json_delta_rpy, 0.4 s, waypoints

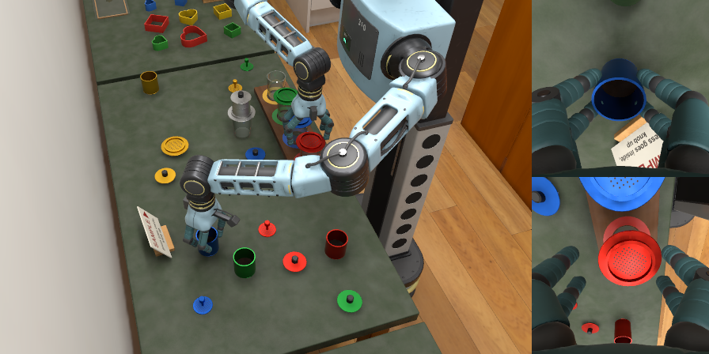R 256 58 128, 0 0 -100, -100 10 0, 82, tips 19 -49 131, 19 49 131, -19 49 131, -19 -48 131. L 579 259 56, 0 0 -100, 70 71 0, 33, tips 19 23 131, 19 -26 131, -19 -27 131, -19 24 131. Base. Camera 672 1034 1128, -20 -64 -74, -96 30 0

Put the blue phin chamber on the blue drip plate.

{"right": {"position": {"x": 88.1, "y": -47.0, "z": 16.7}, "rotation": {"roll": -0.1, "pitch": 0.0, "yaw": 0.0}, "thumb": {"thumb_x": 0.0, "thumb_y": -0.5, "thumb_z": -0.1}, "index": {"index_x": 0.0, "index_y": -0.3, "index_z": 0.0}, "middle": {"middle_x": 0.0, "middle_y": -0.6, "middle_z": 0.0}, "ring": {"ring_x": 0.0, "ring_y": -1.1, "ring_z": -0.1}}, "left": {"position": {"x": -95.7, "y": -40.1, "z": 40.3}, "rotation": {"roll": -0.4, "pitch": 0.2, "yaw": -8.3}, "grip": 0.16, "thumb": {"thumb_x": 0.1, "thumb_y": -13.1, "thumb_z": -4.0}, "index": {"index_x": 0.0, "index_y": 20.1, "index_z": -6.0}, "middle": {"middle_x": 0.0, "middle_y": 21.1, "middle_z": -6.0}, "ring": {"ring_x": 0.0, "ring_y": -19.1, "ring_z": -6.0}}}
